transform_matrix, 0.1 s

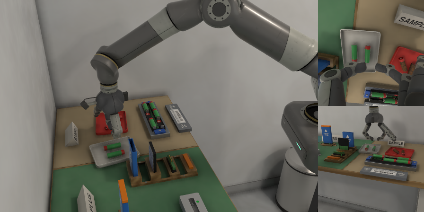R 731 -159 73, 2 -4 -100, 43 -90 4, 21, tips 0 -24 158, 30 123 159, 0 21 160, -30 123 159. Camera 527 795 715, 3 -87 -49, -100 -3 -1
matrix: 0.901 0.434 0.017 0.731 0.434 -0.900 -0.037 -0.159 0.000 0.040 -0.999 0.073; gripper: 0.021; thumb: 0.000 -0.024 0.158; index: 0.030 0.123 0.159; middle: 0.000 0.021 0.160; ring: -0.030 0.123 0.159

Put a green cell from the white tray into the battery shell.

matrix: 0.905 0.426 0.009 0.719 0.426 -0.904 -0.029 -0.114 -0.004 0.030 -1.000 0.067; thumb: 0.000 -0.023 0.158; index: 0.030 0.125 0.157; middle: 0.000 0.021 0.161; ring: -0.030 0.125 0.157
